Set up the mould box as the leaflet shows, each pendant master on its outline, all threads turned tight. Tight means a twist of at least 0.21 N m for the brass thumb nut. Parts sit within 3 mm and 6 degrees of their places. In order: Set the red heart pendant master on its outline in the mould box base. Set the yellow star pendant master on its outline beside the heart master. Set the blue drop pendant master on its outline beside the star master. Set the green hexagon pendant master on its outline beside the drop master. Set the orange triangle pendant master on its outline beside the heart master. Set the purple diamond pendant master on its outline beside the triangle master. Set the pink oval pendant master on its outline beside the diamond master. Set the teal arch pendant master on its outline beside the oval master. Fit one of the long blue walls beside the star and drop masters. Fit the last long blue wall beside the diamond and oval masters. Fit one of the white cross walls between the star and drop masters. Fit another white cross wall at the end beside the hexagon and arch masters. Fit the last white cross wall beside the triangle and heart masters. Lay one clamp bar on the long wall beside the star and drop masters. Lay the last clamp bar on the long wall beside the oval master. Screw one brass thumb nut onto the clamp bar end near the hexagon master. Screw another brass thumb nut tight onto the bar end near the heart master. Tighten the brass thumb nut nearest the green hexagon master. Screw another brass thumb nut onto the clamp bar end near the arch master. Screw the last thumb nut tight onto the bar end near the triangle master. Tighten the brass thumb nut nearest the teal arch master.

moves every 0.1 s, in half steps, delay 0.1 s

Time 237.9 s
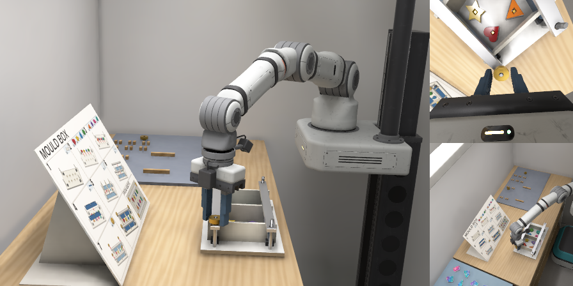C515 R503619517499600501584501446035e551540594

R500500500500378500500
R500500500500378500500
R500498500500378500500
R500500500500378500500
R500500500500378500500
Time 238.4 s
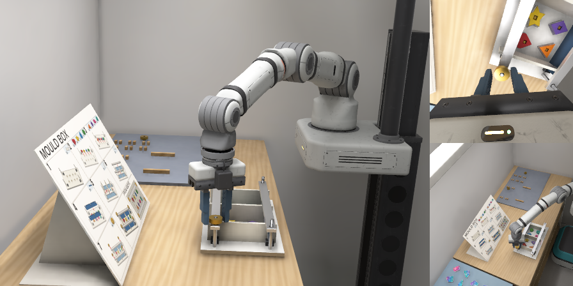C515 R503619517500600500589500546035e550540594

R500500500500378500500
R500500500500378500500
R502500501500394500489
R502500501500472500500
R500498500500558500500
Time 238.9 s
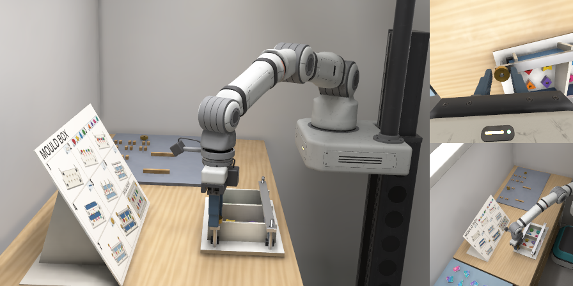C515 R503619517500600501512499599033e550541594

R500498500499610502500
R498498499499622502494
R498498499500624500500
R498498499500622500500
R498498499500622500500
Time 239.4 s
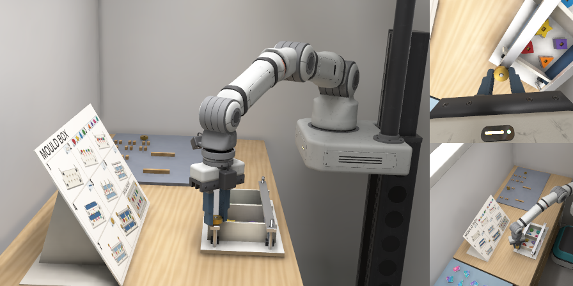C515 R503619517500600501587500550027e551540594

R498498499500622500500
R498498499500622500500
R498498499500622500500
R498498499499622502500
R498498499499622502500
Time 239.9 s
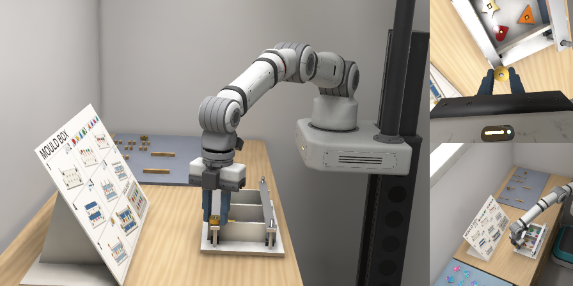C515 R503619517500600501581500441027e550540594

R498498499500622500500
R498498499500622500500
R498498499500622500500
R498498499499622502500
R498498499499624502500
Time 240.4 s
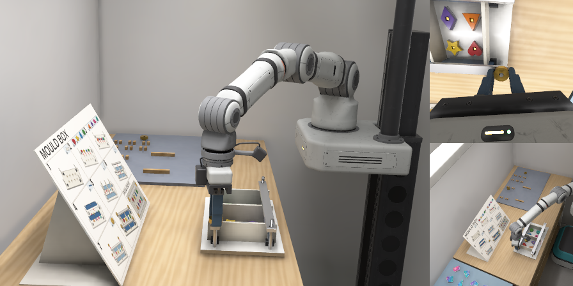C515 R503619517500600501490501401027e550540594

R498498499500624500500
R500498497500622500500
R500498497500622500500
R500498497499622502500
R500498497499622502500
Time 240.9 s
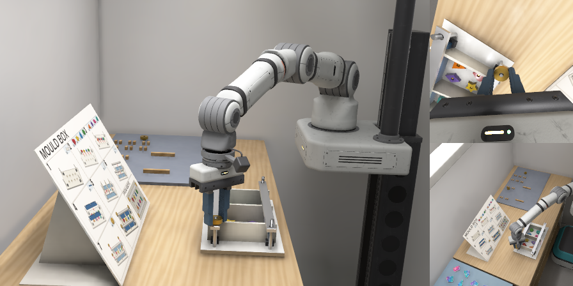C515 R503619517500600501413501450027e550541594

R500498497499622502500
R500498497500614500500
R500498497500576500500
hold
R498496499499506502500
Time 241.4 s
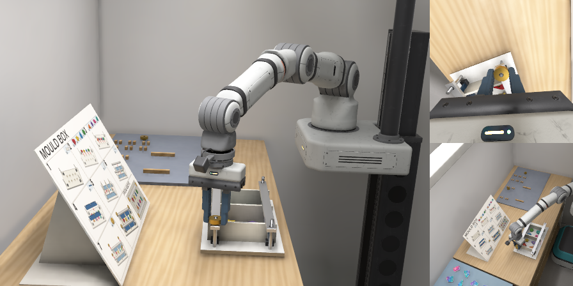C515 R503619517500600501406500533027e550541594

hold
hold
hold
R498496499500456500510
R498496499500414500508
